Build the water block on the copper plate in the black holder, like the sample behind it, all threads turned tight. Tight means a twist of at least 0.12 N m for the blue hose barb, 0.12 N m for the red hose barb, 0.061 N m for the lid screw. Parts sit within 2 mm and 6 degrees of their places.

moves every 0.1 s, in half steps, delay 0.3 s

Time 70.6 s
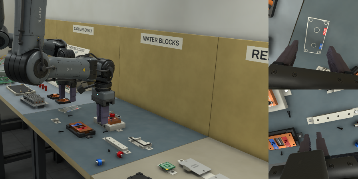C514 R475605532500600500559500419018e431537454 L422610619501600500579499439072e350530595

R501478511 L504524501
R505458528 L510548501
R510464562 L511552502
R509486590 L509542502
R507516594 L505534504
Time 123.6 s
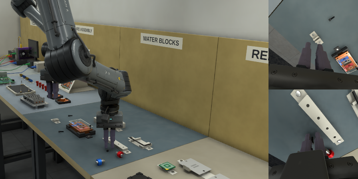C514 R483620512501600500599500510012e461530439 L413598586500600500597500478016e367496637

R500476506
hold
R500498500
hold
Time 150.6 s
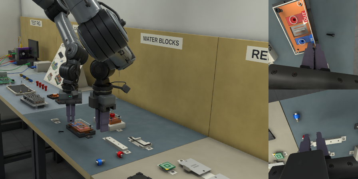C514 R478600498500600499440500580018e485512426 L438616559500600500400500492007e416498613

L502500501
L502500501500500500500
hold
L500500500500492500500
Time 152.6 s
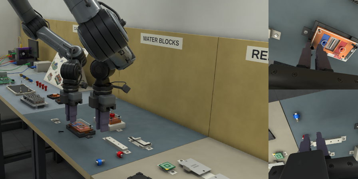C514 R478600498500600499440500580018e485512426 L438615560500600500587500452016e384522608

L501500498500384500500
L500500497500384500500
L498500499500384500500
L501500498500384500500
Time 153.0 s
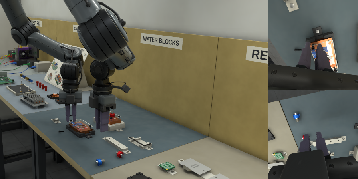C514 R478600498500600499440500580018e485512426 L438615560500600500593500537016e375529600

L502500501501384498500
L500500500501384498500
L500500500500384500500
L501500498500384500484
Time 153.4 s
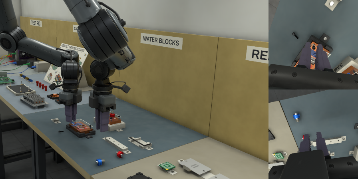C514 R478600498500600499440500580018e485512426 L438615560500600499530501596016e364534587

L500500500500384500500
L500498500501394498500
L500500500501434498500
hold
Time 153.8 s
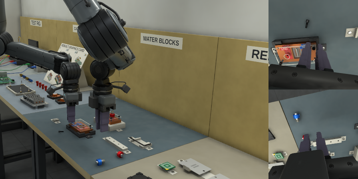C514 R478600498500600499440500580018e485512426 L438615560500600499444500583016e356537574

L503500500500498500500
hold
hold
hold
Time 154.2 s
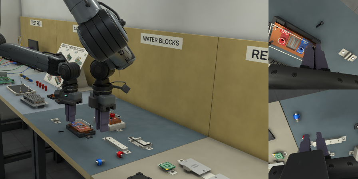C514 R478600498500600499440500580018e485512426 L438615560500600500416500554007e354537572

L504500501501550498500e514500526
L504500501501600498500
L504500501500618500500
L504500501500618500500e540490554
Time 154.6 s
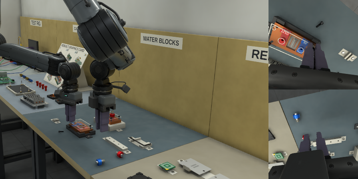C514 R478600498500600499440500580018e485512426 L438615559500600500424500565007e355537574

L506500500500620500500
L504500498498620499500
L504500498498618499500
L505500497498620499500
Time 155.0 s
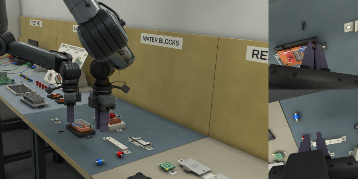C514 R478600498500600500440500580018e485512426 L438615560499600500503500600007e363535584

L504500495500620500500
L504500495498620499500
L504500495498620499500
L502500494498620499500
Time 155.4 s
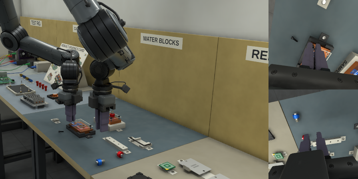C514 R478600499500600500440500580018e485512426 L438615560499600500579500561007e373530597

L501500496500618500500
L500500494500618500500
L500500494497620500500
L500500494499620502500
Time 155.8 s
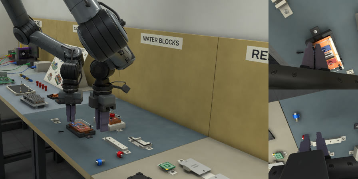C514 R478600498500600500440500580018e485512426 L438615560500600501597500477007e382524607

L498500496500618500500
L498500496500616500500
L497500497499616502500
L498500499499618502500
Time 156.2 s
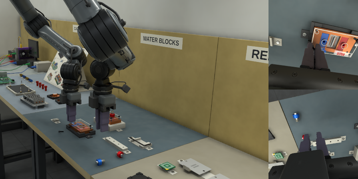C514 R478600498500600500440500580018e485512426 L439616560500600500543500409007e392516612

L498500499500618500500
L497500500500616500500
L499500502500616500500
L499500502500614500500
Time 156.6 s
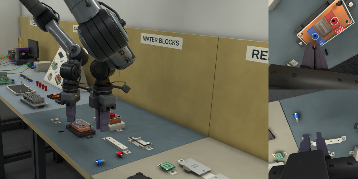C514 R478600498500600499440500580018e485512426 L438616559500600500456500410007e402509615

L500500503502600501500
L500500503502582501500
L500500503500560500500
L500500503500542500510
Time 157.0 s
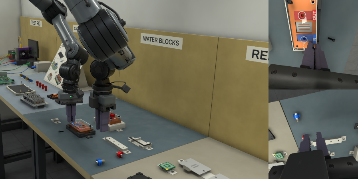C514 R478600498500600499440500580018e485512426 L438616559500600500404500472007e412501614

L502500501500522500509
hold
hold
L501500498500490500500
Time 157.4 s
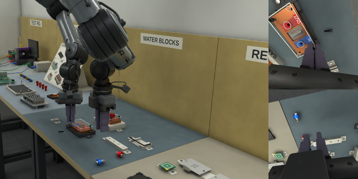C514 R478600498500600499440500580018e485512426 L438616560500600500400500505008e417497613

L500500497500450500500
L500500500500408500500
L499500502500388500500
L499500502500384500500
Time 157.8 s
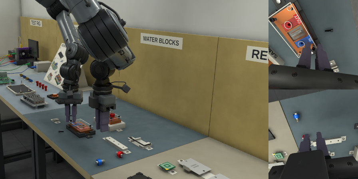C514 R478600498500600499440500580018e485512426 L439616559500600500401500489016e415499614

L500500500500382500500
L500500500500382500500
L500500500500384500500
L500500500502384501500
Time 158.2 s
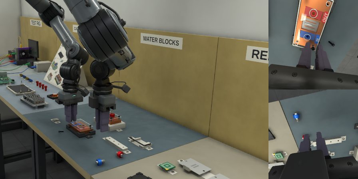C514 R478600498500600499440500580018e485512426 L438615560500600499444499417016e404507615

L501500498502384501500
L501500498501384498500
L500500500501384498500
L498500499500384500500
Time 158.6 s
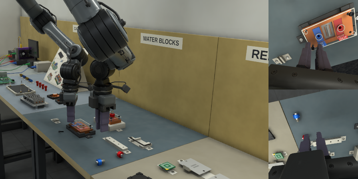C514 R478600498500600499440500580018e485512426 L438615560499600500529500404016e394515613

L500502500500382500500
L500502500500382500500
L500500500500384500500
L500498500500384500500
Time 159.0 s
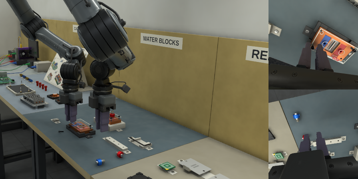C514 R478600498500600499440500580018e485512426 L438615560500600500592500462016e384522608

L500500500500384500500
L500500500500384500500
L501500498501384498500
L501500498501384498500
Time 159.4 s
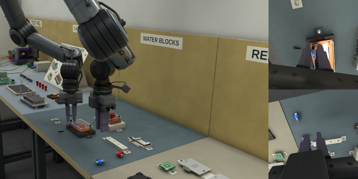C514 R478600498500600499440500580018e485512426 L438615560500600499588500547016e374529600

L498500499500384500500e458520445
L500500500500384500500
L503500500500384500500
L501500498500384500484
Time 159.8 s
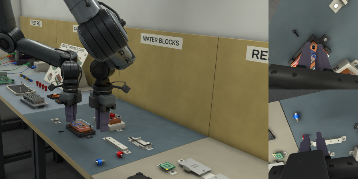C514 R478600498500600499440500580018e485512426 L438615560500600500519500598016e364534588

L498500499500384500500
L500498500501394498500
L500498500501434498500
hold
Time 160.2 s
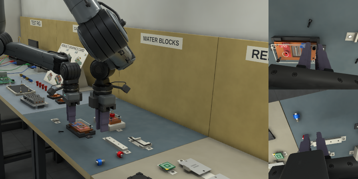C514 R478600498500600499440500580018e485512426 L438615560500600499435500576016e356537575

hold
hold
hold
L502500501500500500500
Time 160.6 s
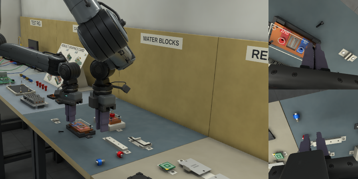C514 R478600498500600499440500580018e485512426 L438615560500600500416500554007e354537572

L502500501500508500500
L503500500500548500500e516500522
L503500500500592500500
L503500500500612500500
